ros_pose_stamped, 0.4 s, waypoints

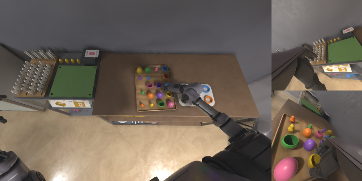R 356 -405 36, 1 0 -100, 90 43 0, 43, tips 15 17 125, 23 74 126, 5 75 126, -11 40 66, -27 38 60. L 594 426 366, 0 0 -100, -100 0 0, 96, tips 15 12 123, 26 -105 124, 5 -106 125, -16 -106 122, -40 -102 103. Camera 210 -28 851, 33 -19 -92, -49 -87 0
right_pose: {position: {x: 0.3560, y: -0.4053, z: 0.0356}, orientation: {x: 0.536, y: 0.844, z: 0.000, w: 0.003}}
right_gripper: {position: 0.0432}
right_thumb: {thumb_x: 0.0150, thumb_y: 0.0166, thumb_z: 0.1249}
right_index: {index_x: 0.0229, index_y: 0.0745, index_z: 0.1261}
right_middle: {middle_x: 0.0050, middle_y: 0.0751, middle_z: 0.1259}
right_ring: {ring_x: -0.0113, ring_y: 0.0400, ring_z: 0.0661}
right_little: {little_x: -0.0270, little_y: 0.0375, little_z: 0.0596}
left_pose: {position: {x: 0.5938, y: 0.4256, z: 0.3656}, orientation: {x: 0.707, y: -0.707, z: 0.000, w: 0.000}}
left_gripper: {position: 0.0960}
left_thumb: {thumb_x: 0.0150, thumb_y: 0.0120, thumb_z: 0.1231}
left_index: {index_x: 0.0259, index_y: -0.1054, index_z: 0.1244}
left_middle: {middle_x: 0.0050, middle_y: -0.1062, middle_z: 0.1253}
left_ring: {ring_x: -0.0161, ring_y: -0.1063, ring_z: 0.1217}
left_little: {little_x: -0.0397, little_y: -0.1020, little_z: 0.1032}

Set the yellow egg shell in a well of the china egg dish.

right_pose: {position: {x: 0.3557, y: -0.4070, z: 0.0546}, orientation: {x: 0.536, y: 0.844, z: 0.000, w: 0.003}}
right_gripper: {position: 0.0274}
right_thumb: {thumb_x: 0.0160, thumb_y: 0.0283, thumb_z: 0.1226}
right_index: {index_x: 0.0230, index_y: 0.0700, index_z: 0.1248}
right_middle: {middle_x: 0.0050, middle_y: 0.0710, middle_z: 0.1243}
right_ring: {ring_x: -0.0113, ring_y: 0.0401, ring_z: 0.0619}
right_little: {little_x: -0.0270, little_y: 0.0375, little_z: 0.0564}
left_pose: {position: {x: 0.5937, y: 0.4257, z: 0.3656}, orientation: {x: 0.707, y: -0.707, z: 0.000, w: 0.000}}
